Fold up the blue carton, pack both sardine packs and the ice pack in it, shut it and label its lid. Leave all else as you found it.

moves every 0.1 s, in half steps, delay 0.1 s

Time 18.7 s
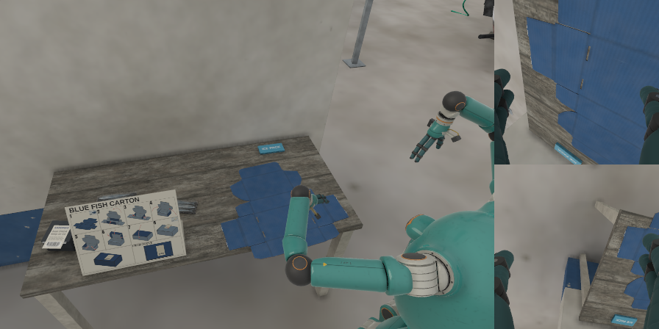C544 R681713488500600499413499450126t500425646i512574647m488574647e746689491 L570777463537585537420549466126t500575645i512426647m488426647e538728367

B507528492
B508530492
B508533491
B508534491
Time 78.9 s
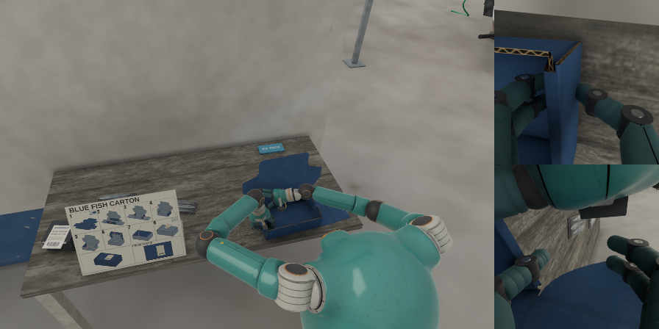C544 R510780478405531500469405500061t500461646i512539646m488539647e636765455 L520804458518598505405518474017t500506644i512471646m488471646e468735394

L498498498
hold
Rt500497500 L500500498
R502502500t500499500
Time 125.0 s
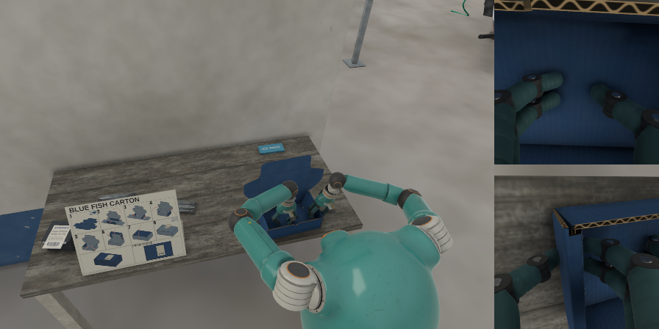C544 R582803475473596492408472474019t500477644i512512645m488512645e668753459 L546809470500600500403500474029t500523644i512478645m488476645e495735417

R498498500497500512500
R498498500498500514500
R498498500496500515500
R498498498495500513500
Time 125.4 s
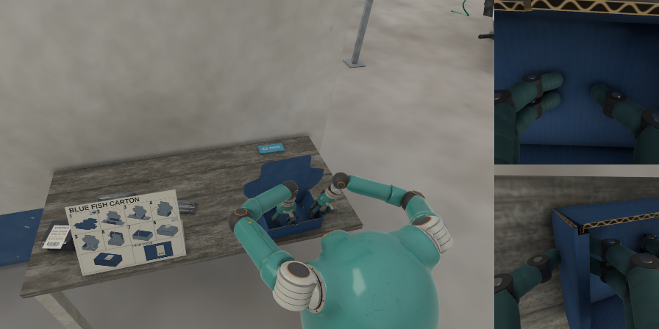C544 R582803476465593490410464475019t500478644i512513646m488514646e672754457 L546809470500600500403500474029t500523644i512478645m488476645e495735417

R496496498497500510500
hold
hold
R496498498497498508500
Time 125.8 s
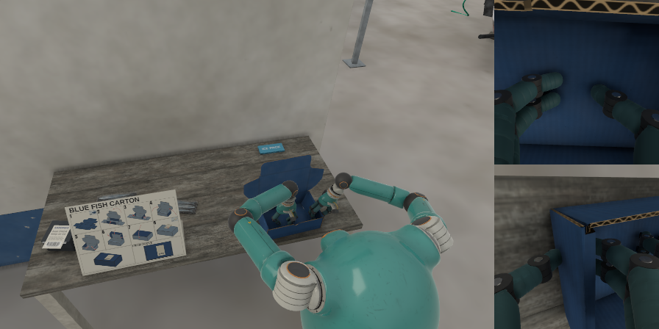C544 R582803476462592490411461476019t500478643i512514646m488514646e673754456 L546809470500600500403500474029t500523644i512478645m488476645e495735417

R498498498496498515500
R500496498496500517500i500484493m500484493
R500496498496500517500
R500496500496500517500t500520493
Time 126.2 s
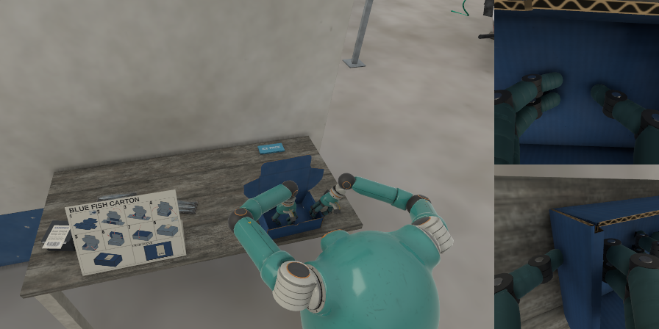C544 R583803475454588487415452476017t500480643i512514647m488514647e677756453 L546809470500600500403500474029t500523644i512478645m488476645e495735417

R500494500496500515500
R498494500497500510500
hold
hold
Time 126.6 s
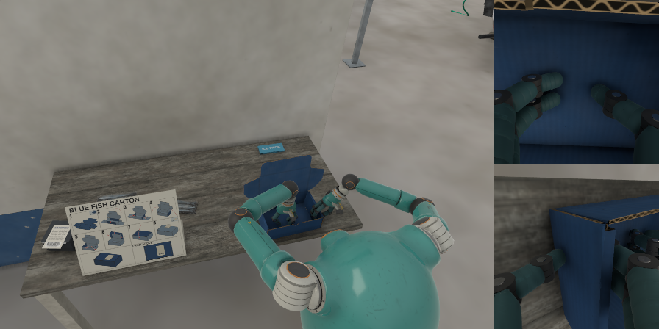C544 R583803476449585486418447478013t500481643i512512646m488512646e679757451 L546809470500600500403500474029t500523644i512478645m488476645e495735417

hold
hold
hold
hold
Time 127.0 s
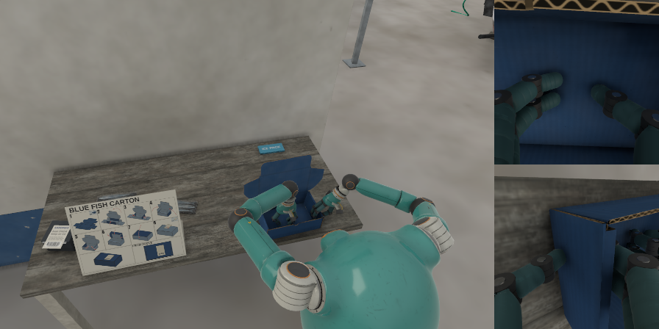C544 R583803476449585486418447478013t500481643i512511646m488511646e679757451 L546809470500600500403500474029t500523644i512478645m488476645e495735417

R500494500
R504494502
R506494501t500520492i500484494m500484494
R510494503
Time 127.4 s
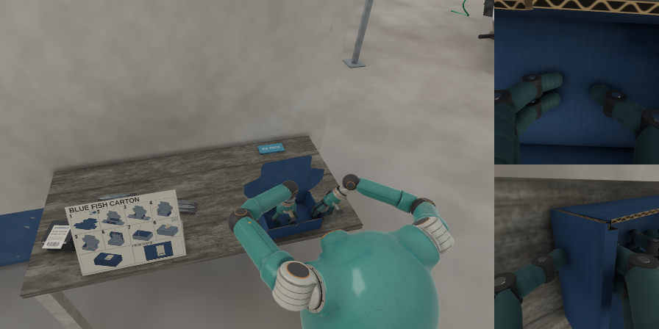C544 R584803475448584486419446478012t500483643i512512647m488512646e680757450 L546809470500600500403500474029t500523644i512478645m488475645e495735417

L498516498
R506494503i500482492m500483492
hold
hold
hold
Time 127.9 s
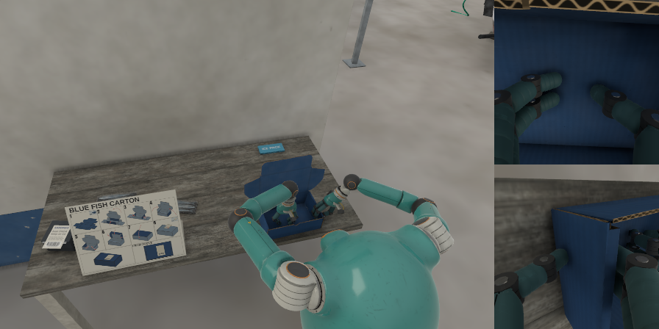C544 R585802476448584486419446478011t500484643i512512647m488512647e681757450 L546809470500600500403500474029t500523644i512477645m488475646e495735417

hold
R502494502503500490500
R500494500505500477500
R498494500509500471500
R498496500509498471500
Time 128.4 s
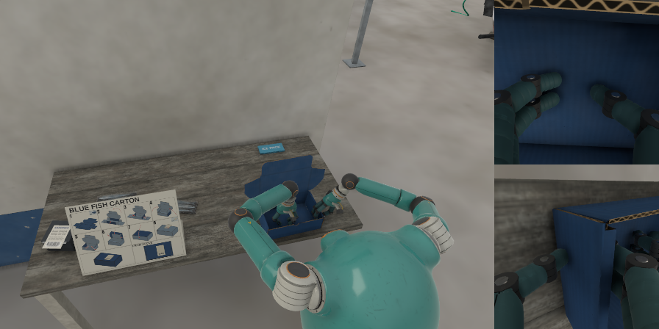C544 R584802475460591489412458476010t500484643i512511647m488511646e676754454 L546809470500600500403500474030t500523644i512477645m488475646e495735417

R498498500509498471500
R496498500508500469500
R498498498508500469500
R498500498507500473500i500485493m500486494
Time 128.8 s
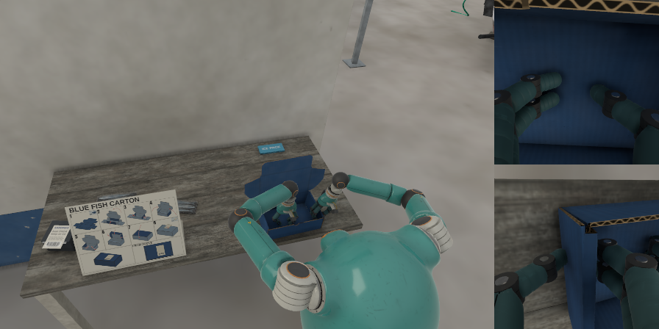C544 R584802475478597494406477474009t500483644i512510646m488509645e667751460 L546809470500600500403500474030t500523644i512477645m488475646e495735417

R502500500503500490500
R504500502497500508500
R506500503494500519500t500519490i500487494m500488495
R508500503494500521500
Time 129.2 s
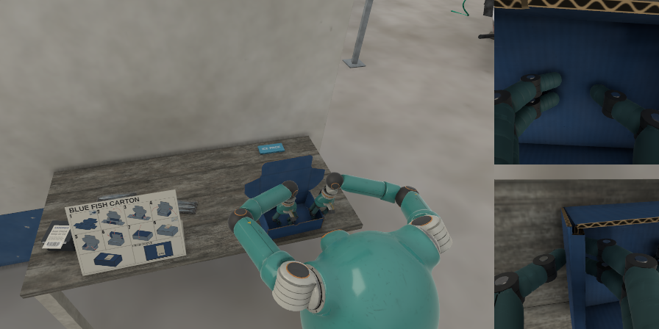C544 R584802475480598494406479474009t500483644i512509645m488509645e668751459 L546809470500600500403500474030t500523644i512477645m488474646e495735417

R506500501494500521500
R506498501494500519500
R504498502497500512500
R502498502t500518492i500484494m500485494
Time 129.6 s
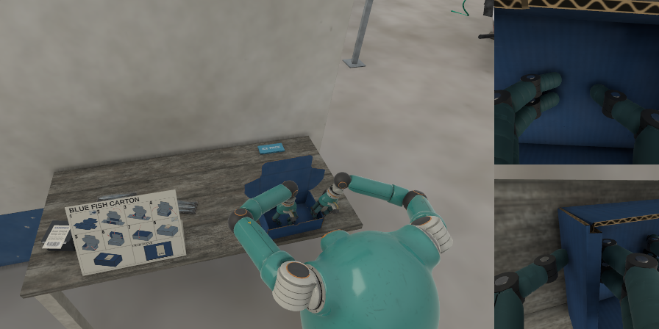C544 R585802475466594491410465475008t500485643i512510646m488509646e674753456 L546809470500600500403500474030t500523644i512477645m488474646e495735417

hold
hold
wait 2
R502500502497500506500
R504500502495500513500
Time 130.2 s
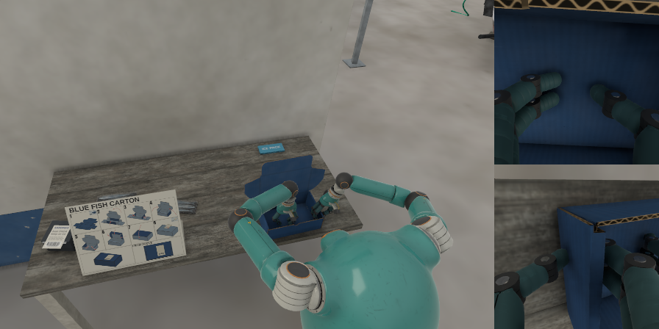C544 R584802475465593491410464475007t500485643i512509646m488509646e675753455 L546809470500600500403500474030t500523644i512477645m488474646e495735417

R506500501496500515500
R504500502496500515500t500519491i500483493m500484493
R504498500496500515500
R504498500496500515500
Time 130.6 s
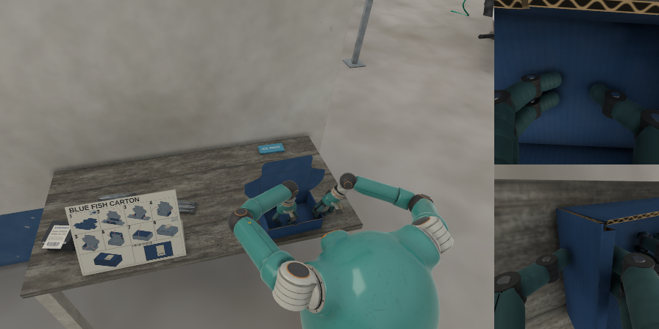C544 R585802475455589488415454476005t500487643i512508647m488508646e679755452 L546809470500600500403500474030t500523644i512477645m488474646e495735417

hold
R502498502498500504500i500483491m500483492
hold
hold
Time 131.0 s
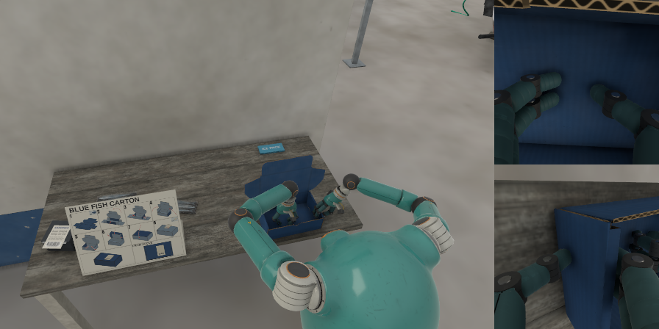C544 R585802475451586486417449477005t500487643i512509647m488509647e681756451 L546809470500600500403500474030t500523644i512477645m488474646e495735417

R500500500503500488500
R498502498507500477500
R498504498509498473500
R498506498507498471500
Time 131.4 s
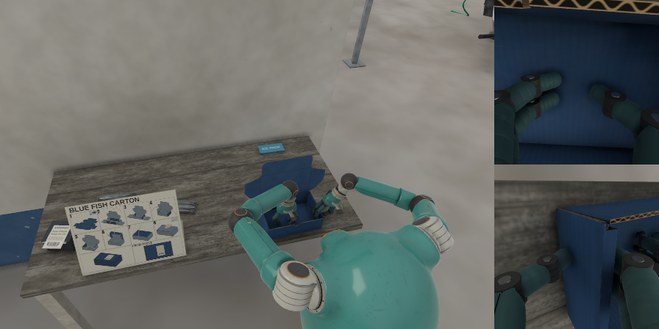C544 R585803475462592490411461475004t500487643i512508647m488508646e676754455 L546809470500600500403500474030t500523644i512477645m488474646e495735417

R498508498506500469500
R498508498508500469500
R498512498508500469500
R498514498506500469500
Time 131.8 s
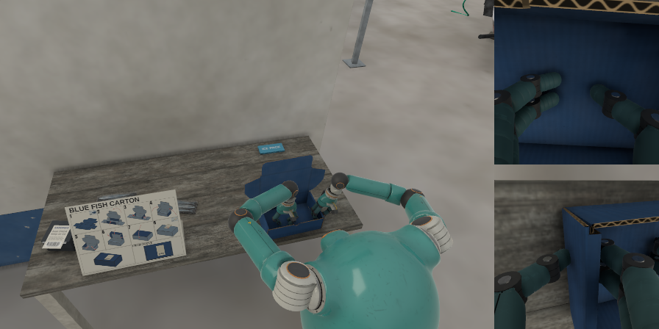C544 R585803475483598496405482473003t500487643i512507646m488507646e666751460 L546809470500600500403500474030t500523644i512477645m488474646e495735417

R498516498506500469500i500484493m500486494
R500516500507500471500
R502516500504500481500t500519490i500486494m500487495
hold
